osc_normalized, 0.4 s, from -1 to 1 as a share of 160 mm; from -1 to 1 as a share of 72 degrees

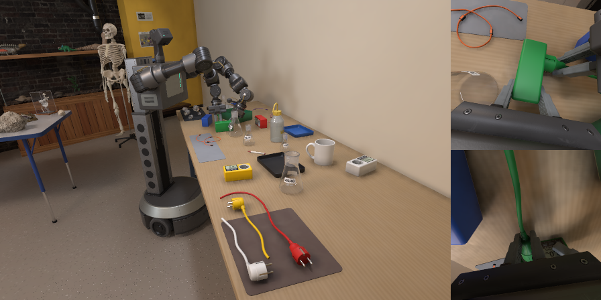R 440 -39 27, 14 -27 -95, 90 43 1, 18. L 525 -72 35, -50 -24 -83, -43 90 -1, 45. Base. Camera 1042 -1552 503, -33 87 -37, 94 33 -6

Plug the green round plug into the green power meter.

[0.029, -0.055, -0.006, 0.000, 0.000, 0.000, 1.00, 0.000, 0.000, 0.000, 0.000, 0.000, 0.000, 0.37, 0.000, 0.000, 0.000]
